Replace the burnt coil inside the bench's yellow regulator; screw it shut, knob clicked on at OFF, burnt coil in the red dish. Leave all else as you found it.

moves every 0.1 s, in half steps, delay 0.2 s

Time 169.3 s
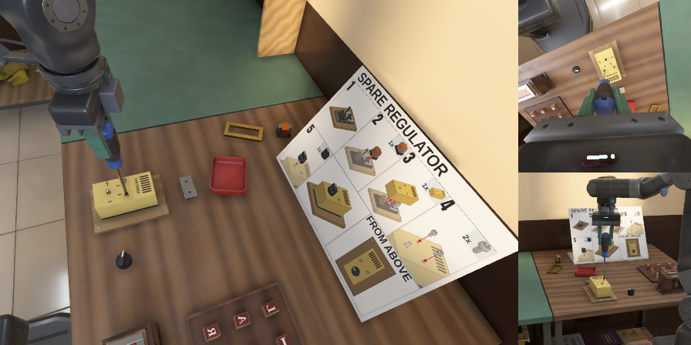C554 R450601331500600500469500595031e389521264

R498502499500386500500
R498502499501386498500
R498502499499386498500
R498502499499386498500
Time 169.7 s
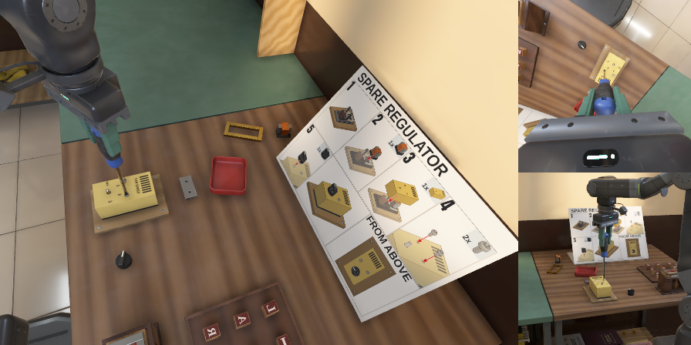C554 R449601331500600500408499538031e389521264

R498502499499386498500
R498502499501386498500
R499502498501388498500
R499502498501388498500
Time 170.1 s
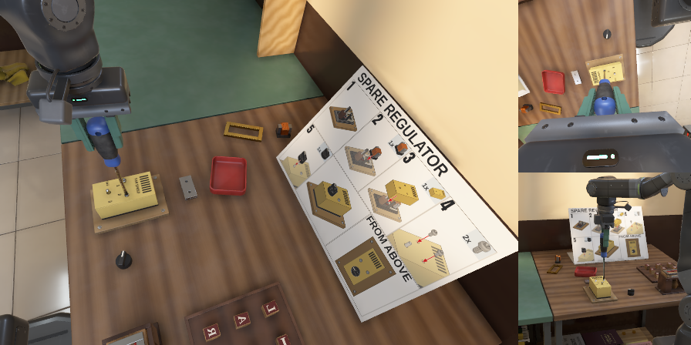C554 R449601331500600500411500454031e389521264

R499502498501386498500
R498502499501386498500
R498502499501386498500
R501502498501386498500
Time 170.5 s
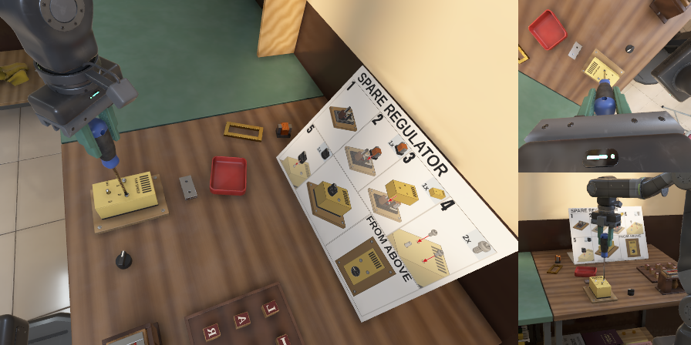C554 R449601331500600500477500403031e389521264

R501502498501386498500
R501502498501394498500
R500502500501434498500
hold
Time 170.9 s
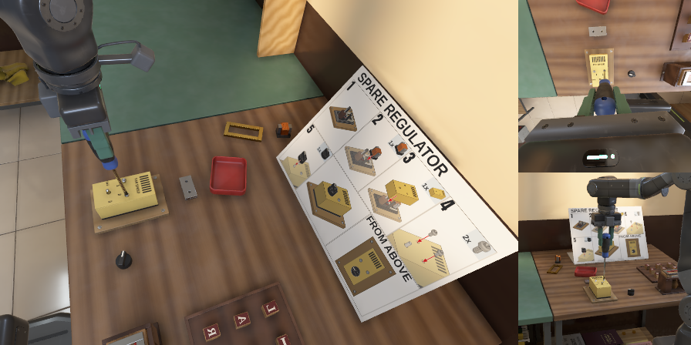C554 R449601330500600500559500419031e389521263

hold
hold
R498496499
R498490499501508498500
R500490500501548498500
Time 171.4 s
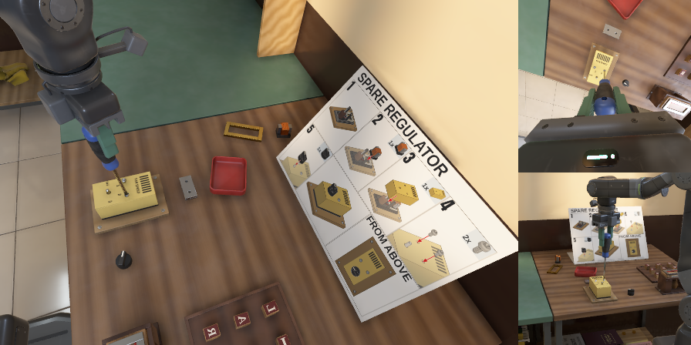C554 R449601330500600500573500432031e389521263

R498494499500590500500
R498498501500610500500
R498498501500614500500
R498498501500612500500
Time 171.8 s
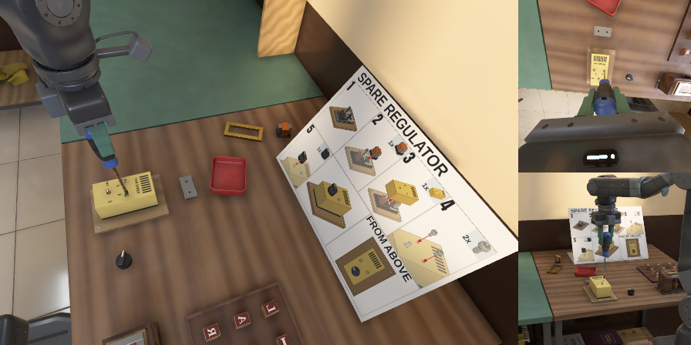C554 R449600330500600500535500406031e389521263

R500498500501612498500
R500498500501614498500
R498498499500614500500
R498498499500612500500
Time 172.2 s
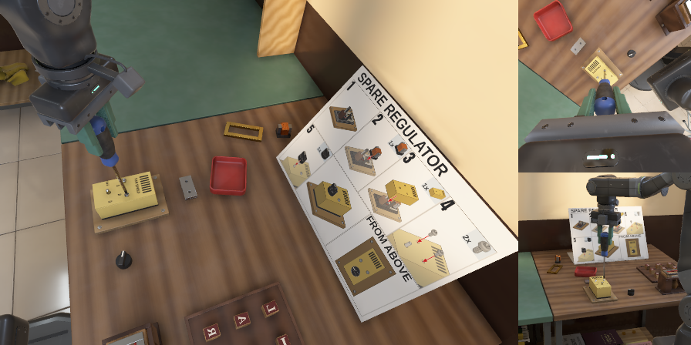C554 R449600331501600500451500413031e389521263

R500500500500612500500
R500500500500614500500
R501498498500614500500
R501498498500612500500
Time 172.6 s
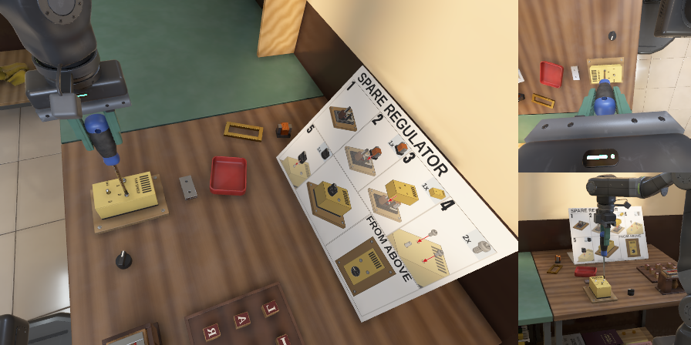C554 R449600331500600500402500480031e389521264

R499498498500612500500
R499498498501614498500
R499498498501614498500
R499500498502612501500
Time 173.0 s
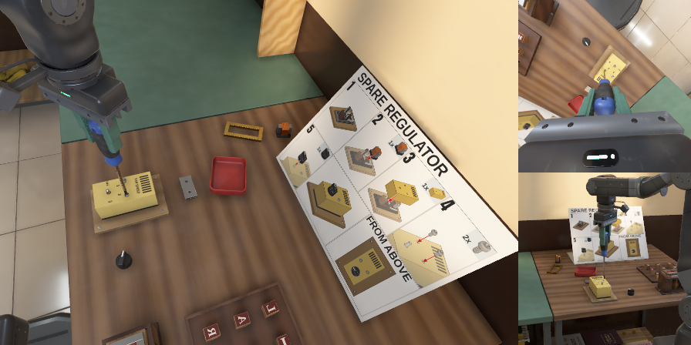C554 R449600331500600499422500562031e389521264

R499500498502612501500
R499498498500614500500
R498498499500614500500
R498498499500614500500
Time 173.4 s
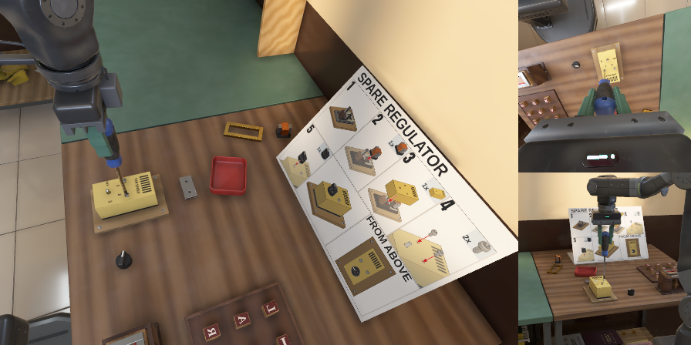C554 R450600331500600500496500600031e389521264

R497498497500606500500
R497504497501564498500
R499510498501514498500
R498506499500456500500
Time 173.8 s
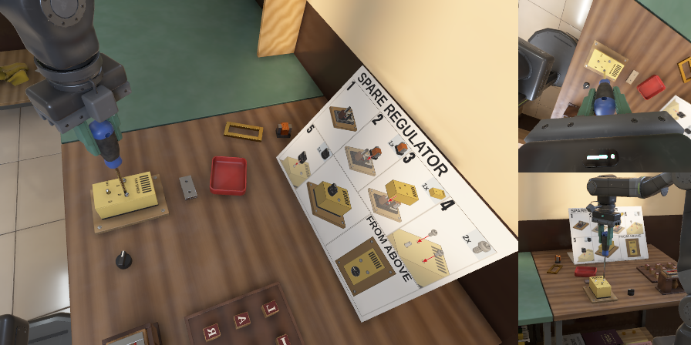C554 R449600330500600500569500572031e389521263

R500502500500410500500
R499502502500390500500
R499502502500386500500
R498502499500386500500
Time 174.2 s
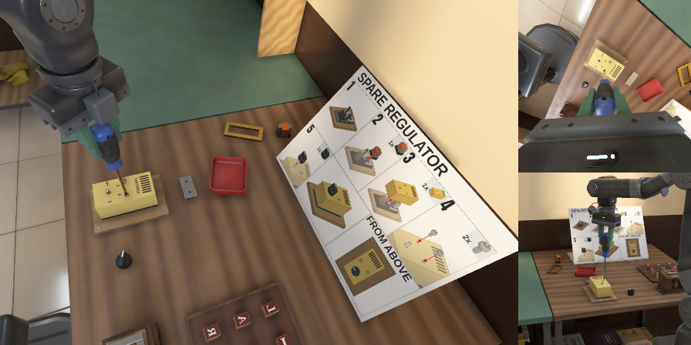C554 R449601330500600500533500594031e389521264

R498502499500386500500
R498502499500386500500
R498502501500386500500
R498502499498386499500
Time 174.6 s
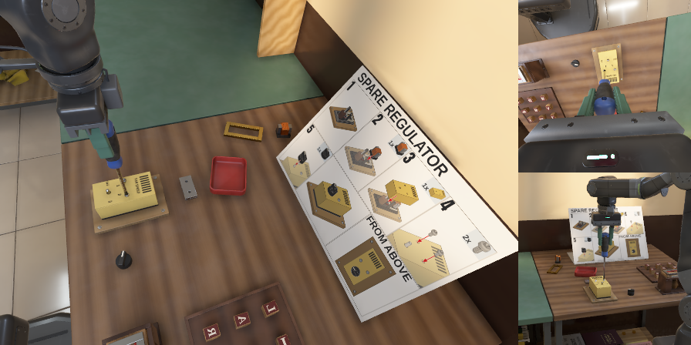C554 R449601331500600500450500586031e389521264

R498502499499386498500
R498502499501386498500
R498502499500386500500
R498502499499386498500
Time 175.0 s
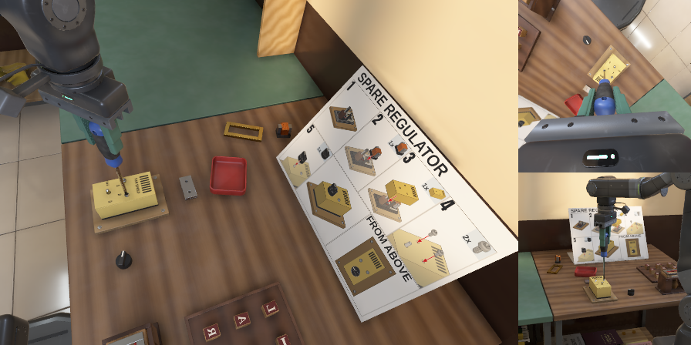C554 R449601331500600500402500518031e389521264

R496502499501386498500
R499502498501386498500
R499502498501386498500
R499502498501386498500
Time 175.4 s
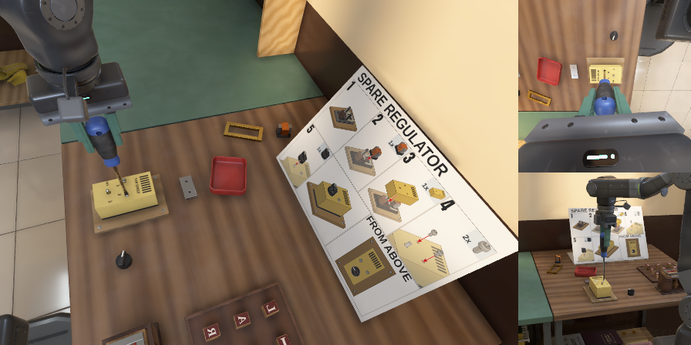C554 R449601331500600500423500436031e389521264

R498502499501386498500
R500502500501386498500
R501502498501386498500
R501502498501386498500
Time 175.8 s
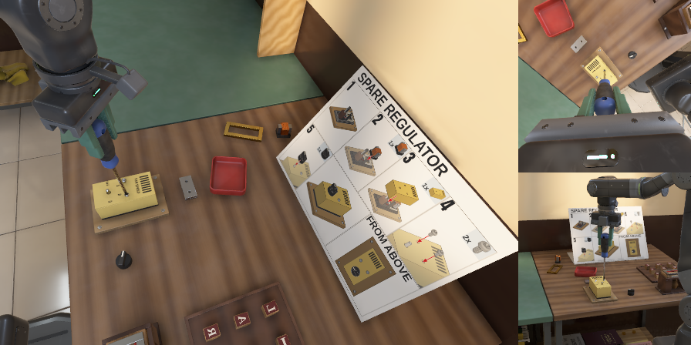C554 R449601331500600500498500400031e389521264

R501502498501394498500
R500502500501434498500
R500502500501476498500
hold
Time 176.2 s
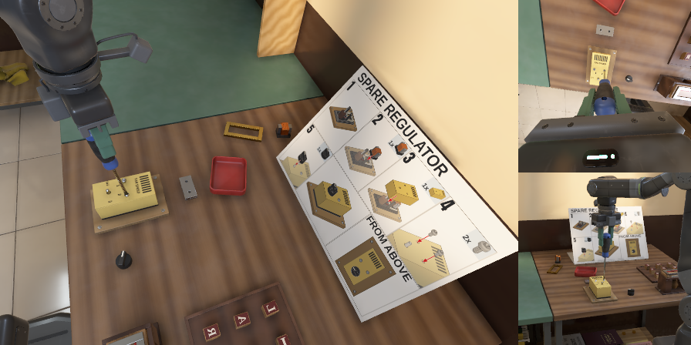C554 R449601330500600500570500429031e389521264

hold
R498496499
R498490499501508498500
R500490500501548498500
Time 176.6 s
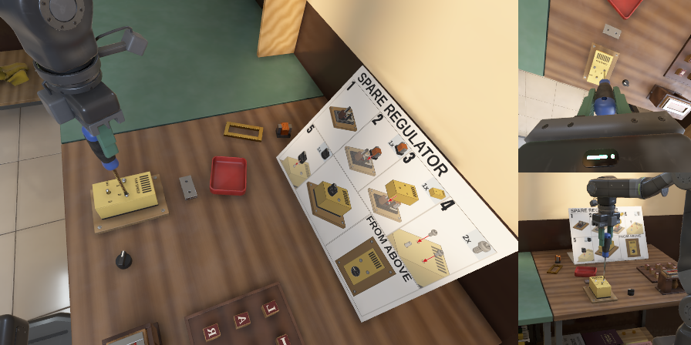C554 R449601330500600499573500432031e389521263

R498494499502590501500
R498498501500610500500
R498498501500612500500
R498498501500612500500
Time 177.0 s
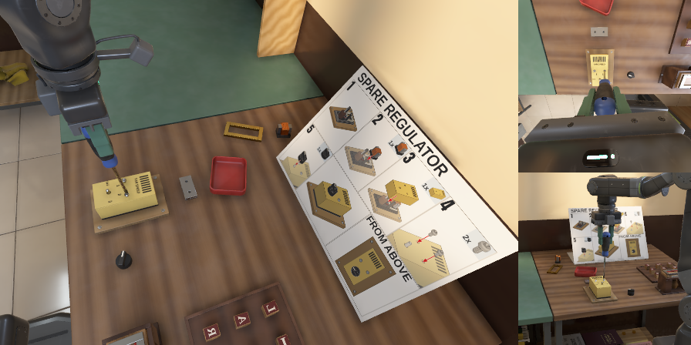C554 R449600331500600500524500403031e389521263

R500498500500614500500
R500498500500614500500
R500498500500612500500
R498498499500612500500
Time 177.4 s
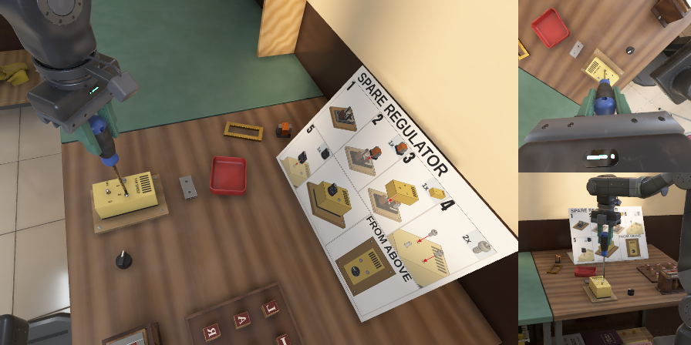C554 R449600331500600500442500419031e389521263

R498500499500614500500
R500500500500614500500
R501498498500612500500
R501498498500612500500
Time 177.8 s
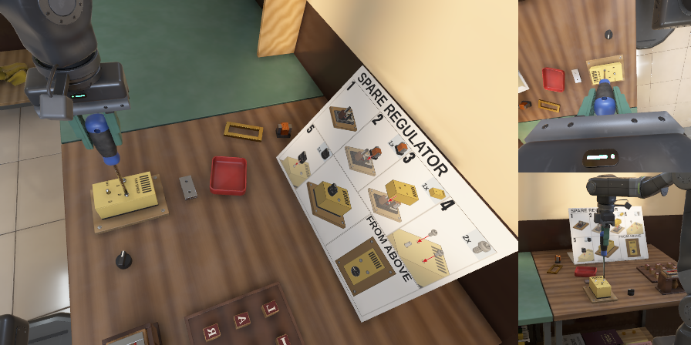C554 R449600331500600500400500491031e389521264

R499498498500614500500
R499498498500614500500
R499498498500614500500
R499498498500614500500
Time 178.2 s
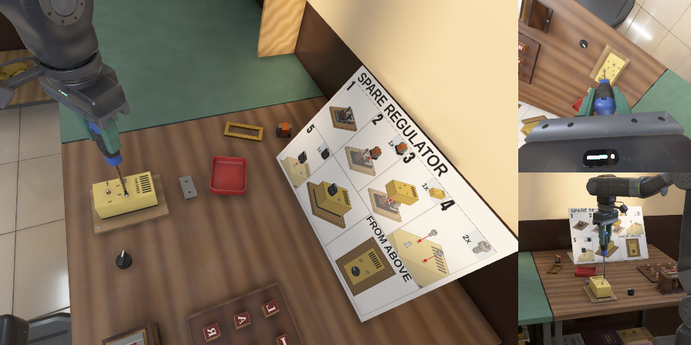C554 R449600331500600500429500570031e389521264

R499500498500612500500
R499500498500612500500
R499498498501614498500
R499498498501614498500
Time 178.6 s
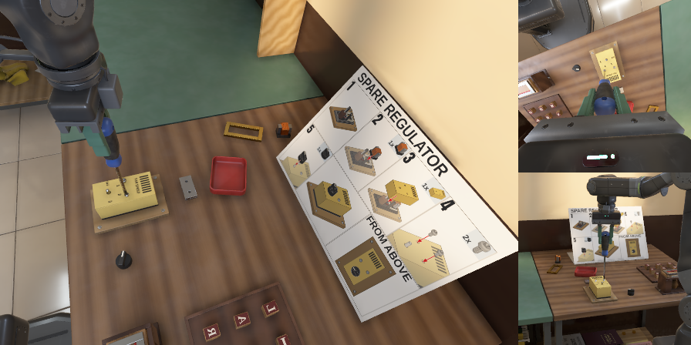C554 R450600331500600500507500600031e389521264

R496498499500604500500
R496504499500564500500
R498510499500514500500
R500508500500456500500
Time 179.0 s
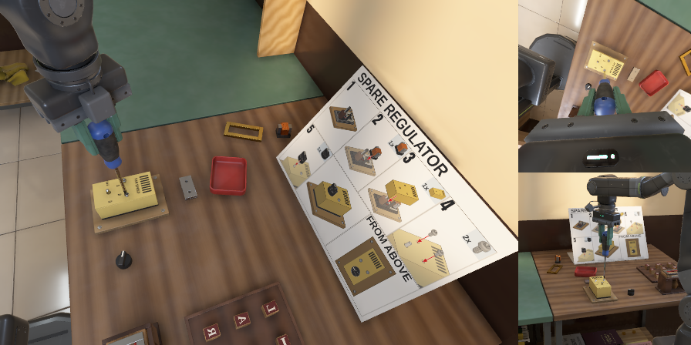C554 R449600330500600500570500571031e389521263

R500502500500410500500
R498502499500390500500
R498502499500386500500
R498502499500386500500
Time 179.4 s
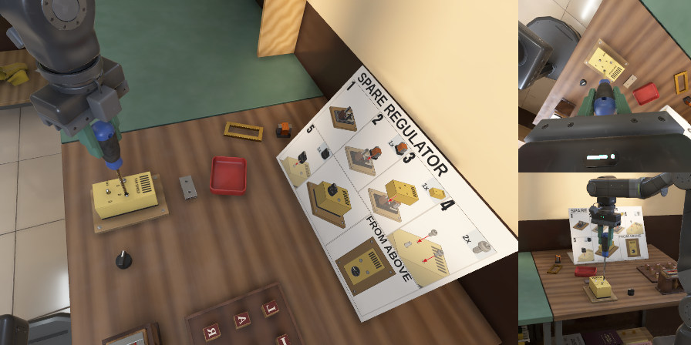C554 R450601331500600500523500597031e389521264

R498502499500386500500
R498502499500386500500
R498502499500386500500
R498502501498386499500
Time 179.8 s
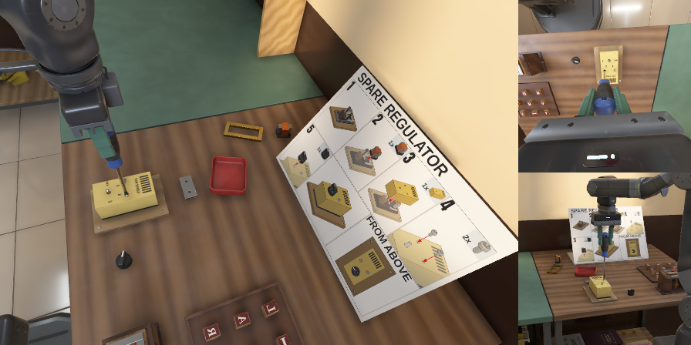C554 R449601331500600500441500581031e389521264

R498502501498386499500
R498502499500384500500
R499502498500384500500
R496502499501386498500
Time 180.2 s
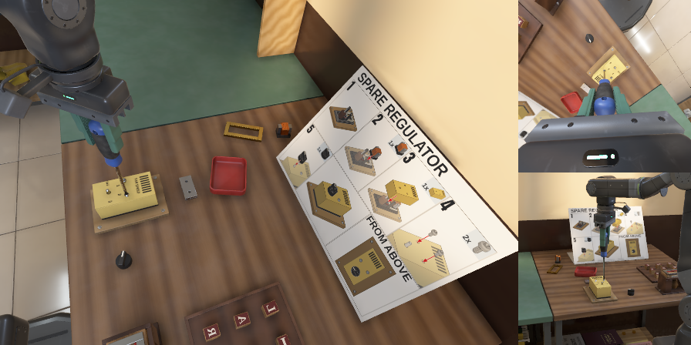C554 R449601331500600500400500508031e389521264

R496502499501386498500
R499502498501386498500
R499502498500386500500
R499502498501386498500
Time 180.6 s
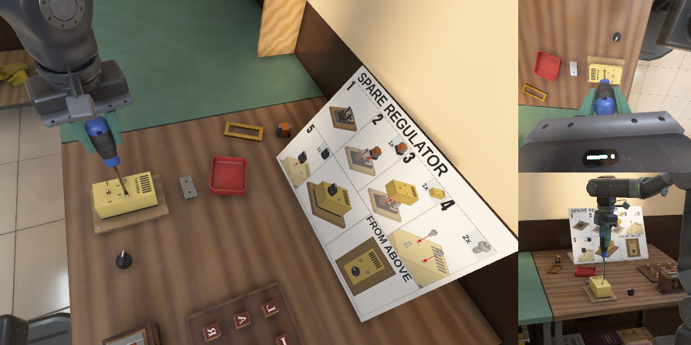C554 R449601331500600500429500429031e389521264

R499502498501386498500
R499502498501384498500
R499502498501384498500
R499502498501386498500
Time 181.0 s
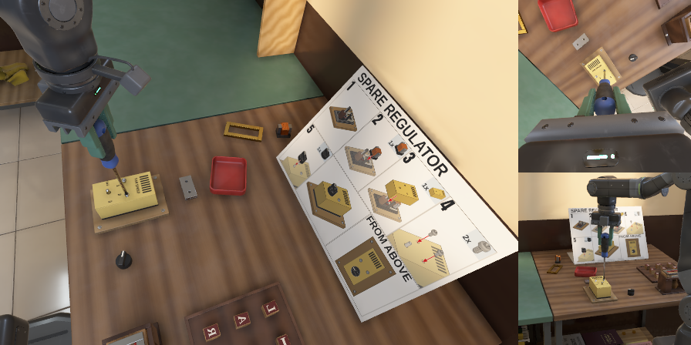C554 R449601331500600500508500400031e389521263

R500502500500394500500
R500502500500434500500
R498502499501476498500
hold
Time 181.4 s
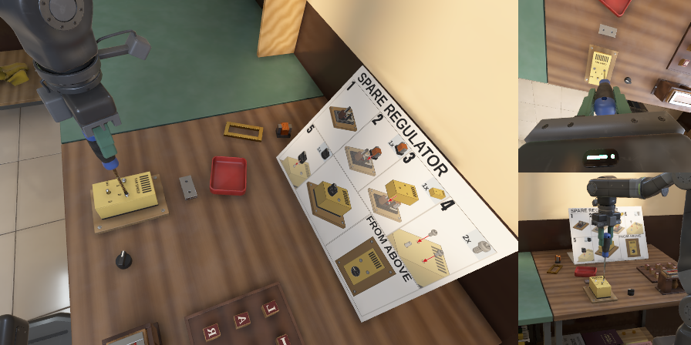C554 R449601330499600500571500429031e389521264

hold
R500490500
R502478499501502498500
R515464492497510495500
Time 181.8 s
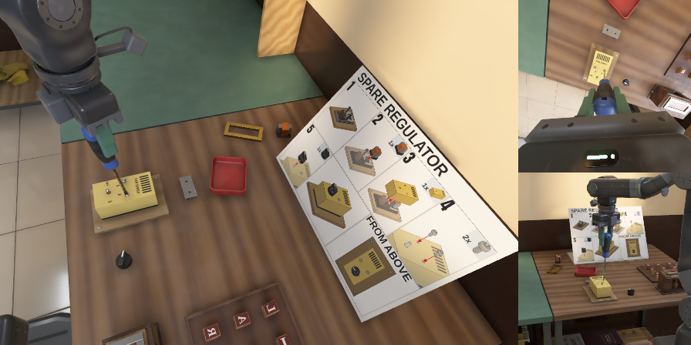C554 R449600330500600500572500431031e389521263

R529460486493522489500
R553480478490538484500
R569504473487548479500
R578516471487550475500
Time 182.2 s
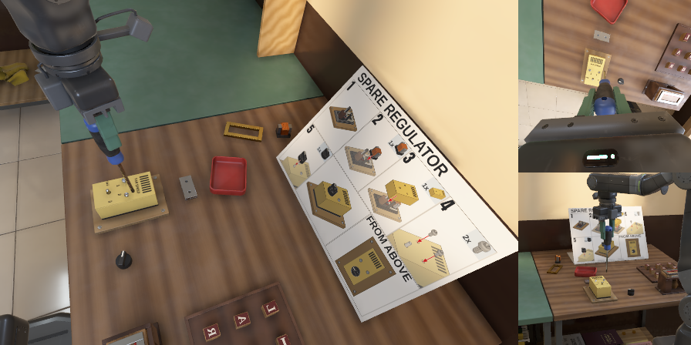C554 R456594328507600495559492420031e390521264

R579518474485550473500
R581520474488550471500
R581524474488550471500
R583526473488548469500
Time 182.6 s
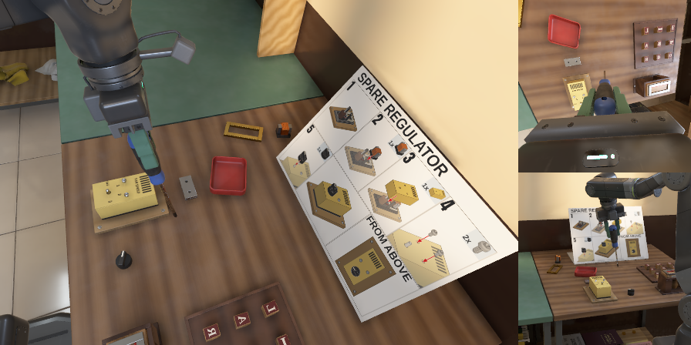C554 R474598322521596480521475405031e397524271

R585526476491546468500
R585528474491544466500
R588530472491542466500
R590532473494540465500
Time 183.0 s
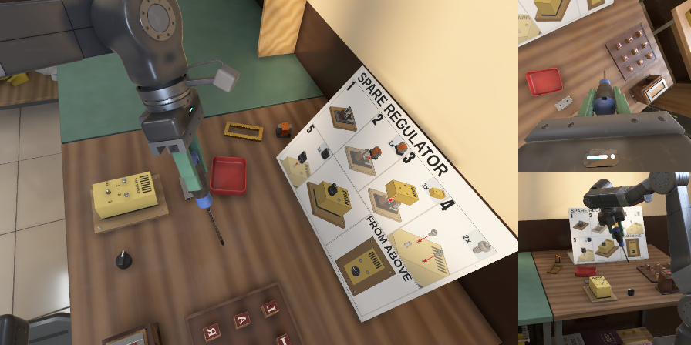C554 R493604316532587463480468407031e407529280

R590532471494538465500
R589532468495538463500
R591534467497536461500
R591536467498532460500
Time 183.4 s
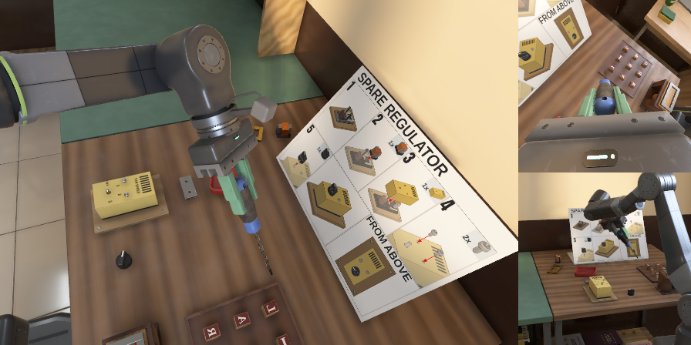C554 R513611310540576448446474420031e420537288

R591538467498530460500
R583546469499526462500
R569554471501522469500
R541558483500512479500
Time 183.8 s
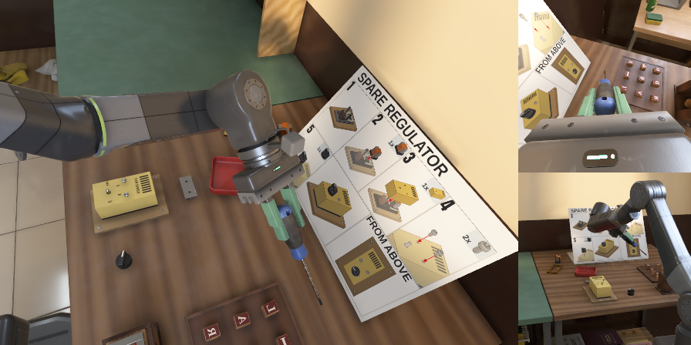C554 R533621303547563438424493436031e435549294

R512558493
R498538499
R498516499
R498504499
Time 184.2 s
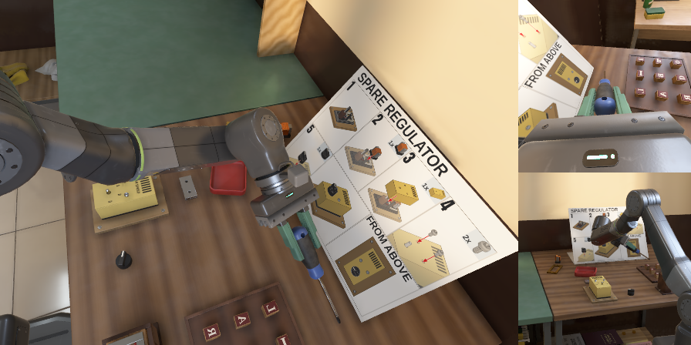C554 R538632301549558435420500440031e441556296

hold
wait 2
R498498499500500500508
hold
hold
